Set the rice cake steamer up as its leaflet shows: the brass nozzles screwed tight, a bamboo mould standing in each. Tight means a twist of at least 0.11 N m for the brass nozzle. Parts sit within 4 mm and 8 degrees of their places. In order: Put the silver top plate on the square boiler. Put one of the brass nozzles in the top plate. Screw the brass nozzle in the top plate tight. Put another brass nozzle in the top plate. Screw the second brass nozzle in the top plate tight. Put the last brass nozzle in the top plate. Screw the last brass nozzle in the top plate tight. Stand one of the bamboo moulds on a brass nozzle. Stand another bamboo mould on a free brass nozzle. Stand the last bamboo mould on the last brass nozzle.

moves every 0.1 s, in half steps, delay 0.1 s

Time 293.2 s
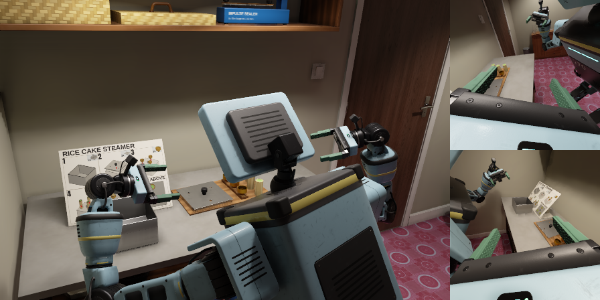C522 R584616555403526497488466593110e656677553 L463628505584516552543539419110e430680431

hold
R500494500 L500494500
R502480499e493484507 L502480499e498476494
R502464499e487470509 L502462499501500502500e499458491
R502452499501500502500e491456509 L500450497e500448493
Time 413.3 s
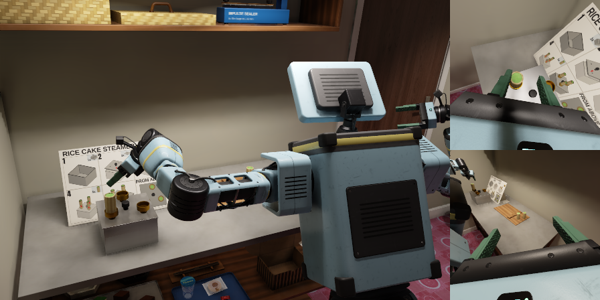C522 R673599599410526536526466590110e737661572 L409641535430570511516500599053e479615459

L559446573500528500500e481512526
L562462581500528500500e477510536
L566474586501528502500e476508539
L567486587501528502500e475510545
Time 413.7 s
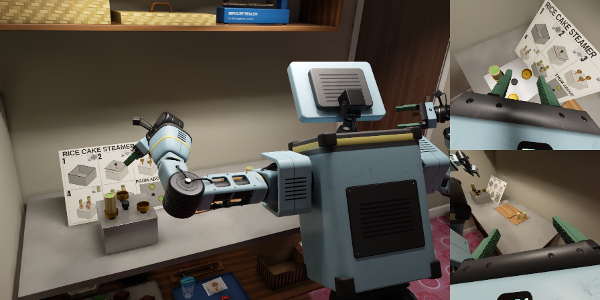C522 R673599599410526536526466590110e737661572 L421631549433570524535501594053e475616464

L567492587500526500500e473514551
L568498589500528500500
L569504586500528500500
L572510584502528499500
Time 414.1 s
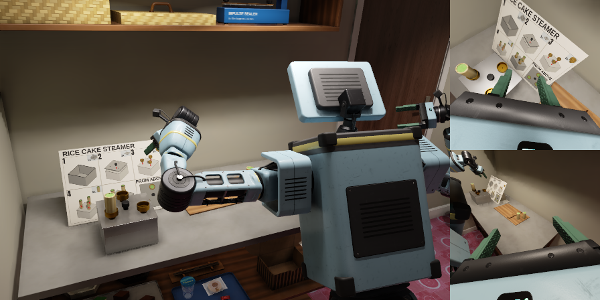C522 R673599599410526536526466590110e737661572 L438629570440570540556501583053e469619475

L575512582503528500500
L576516579501528502500
L578520575500528500500
L581524570502528499500
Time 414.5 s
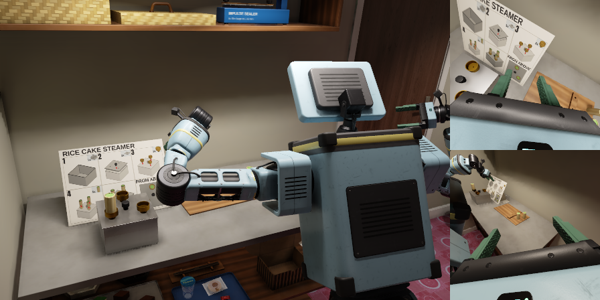C522 R673599599410526536526466590110e737661572 L454632588449569552572501569053e465622488

L585528567503528500500
L585532565500528500500
L586536562500528500500
L588538558502528499500
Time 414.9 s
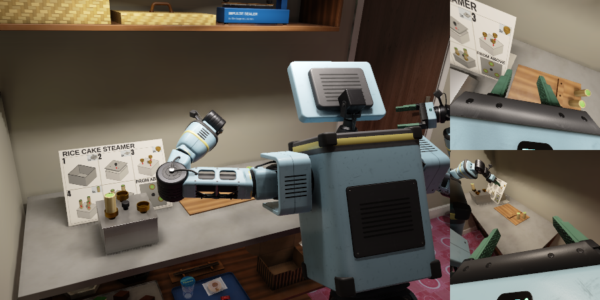C522 R673599599410526536526466590110e737661572 L473638603462569562585501552053e463626502

L589542552502526499500e502520555
L588544548501528502500e504518551
L588546545501528502500
L590550544502528499500
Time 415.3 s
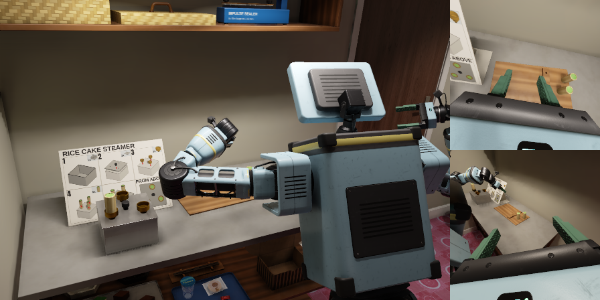C522 R673599599410526536526466590110e737661572 L490646613473568568593501536053e464631514

L589552542502528499500
L588550541500528500500
L588552541500528500500
L588554541502528499500e522532551
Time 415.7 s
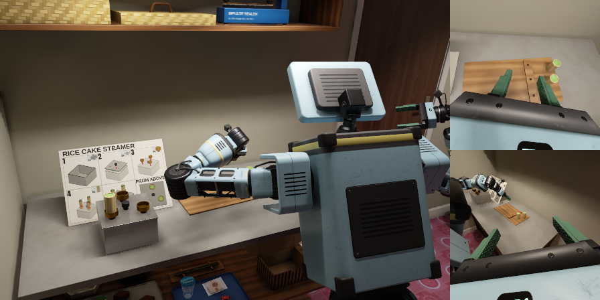C522 R673599599410526536526466590110e737661572 L512659624490568573599501513053e467639526

L587556539503528500500
L582558540503528500500
L579562542500528500500
L563560536500522500500
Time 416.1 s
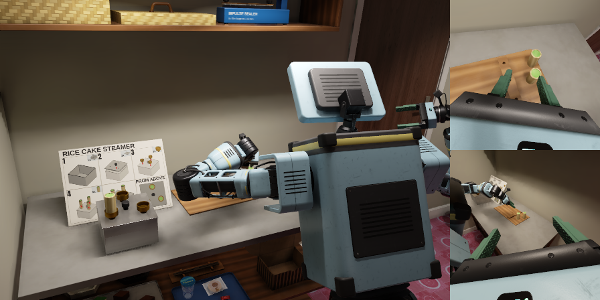C522 R673599599410526536526466590110e737661572 L531671633506567574600501492053e472647538

L537550528502516499500
L516536516
L505514507
L500502500500502500500
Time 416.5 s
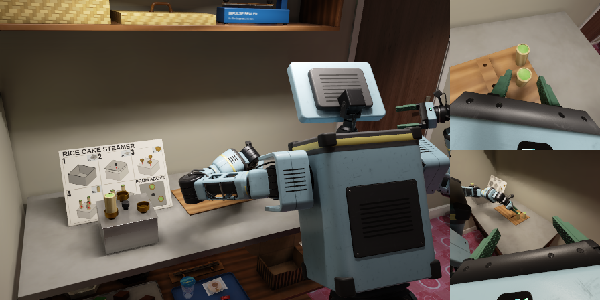C522 R673599599410526536526466590110e737661572 L538681638513567573598500482053e477654543

hold
L498500501
hold
L501510504e502498503
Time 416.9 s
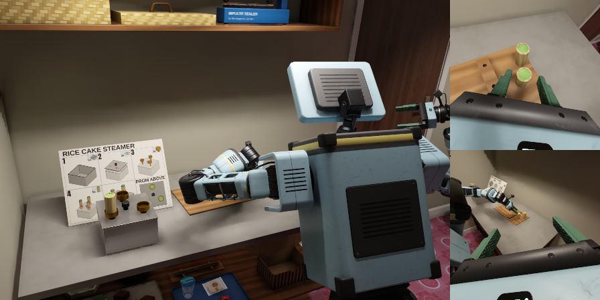C522 R673599599410526536526466590110e737661572 L538681638514567573598500481053e477654543

L504526512e506506505
L504538519e511516509
L503542522500498500500e514520510
L503536522
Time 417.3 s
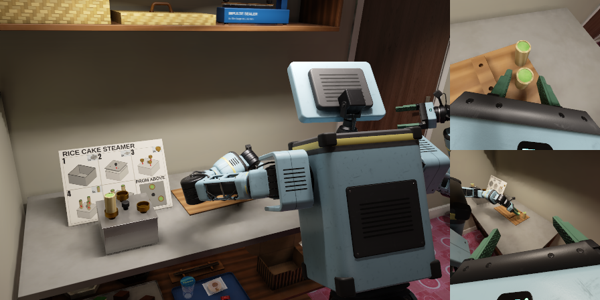C522 R673599599410526536526466590110e737661572 L539687641514567573598500481053e478655544

L503530518
L504522512
hold
hold
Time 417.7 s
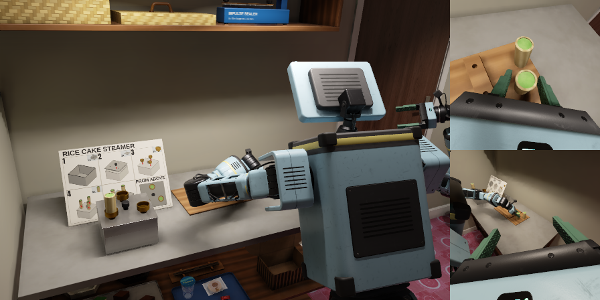C522 R673599599410526536526466590110e737661572 L539693645513567573598500482053e481658546

L500500500500500500460
L500500500500500500460
L500500500500500500460
L500500500500500500464
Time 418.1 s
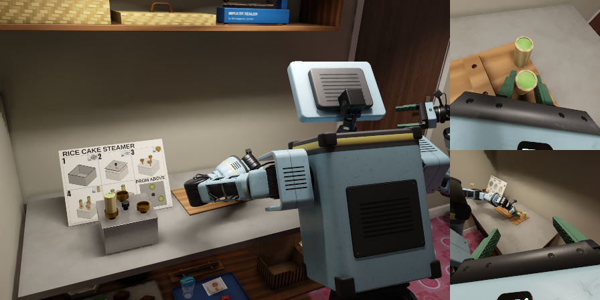C522 R673599599410526536526466590110e737661572 L539693645513567573598500482036e481659546

hold
hold
L494468499500496500500
L487438495500490500500
L460426485500482500500
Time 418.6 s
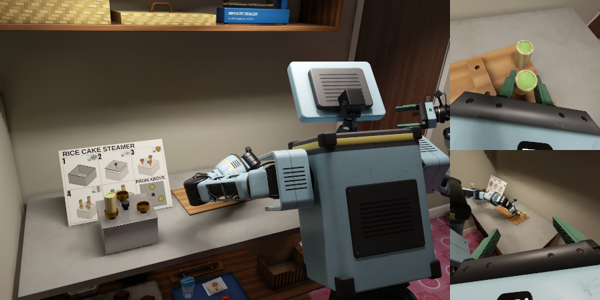C522 R673599599410526536526466590110e737661572 L539688645511567574599500484036e481658547

L433432474500474500500e468460476
L412442467500472500500
L403458461500472500500
L399470459500472500500
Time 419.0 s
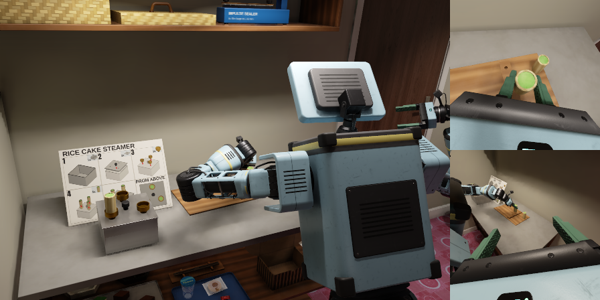C522 R673599599410526536526466590110e737661572 L523674638498567575600500503036e475650541

L399478459500472500500
L398480457500470500500
L398482453500470500500e476466439
L400484449498472501500
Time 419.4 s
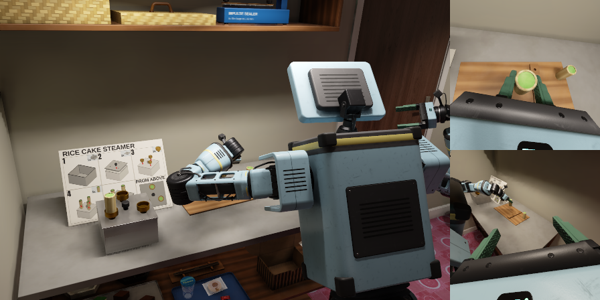C522 R673599599410526536526466590110e737661572 L501669629481567572597500525036e468645528

L402484445498472501500
L407484441500472500500
L408482436500472500500
L410484432500470500500
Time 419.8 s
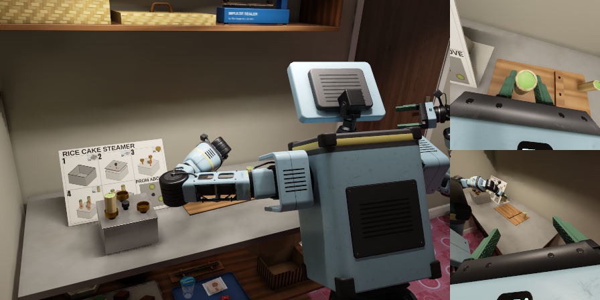C522 R673599599410526536526466590110e737661572 L479666616466567566589500545036e464638512

L412484432500470500500
L415484428498472501500
L417482424498472501500
L418482423500472500500
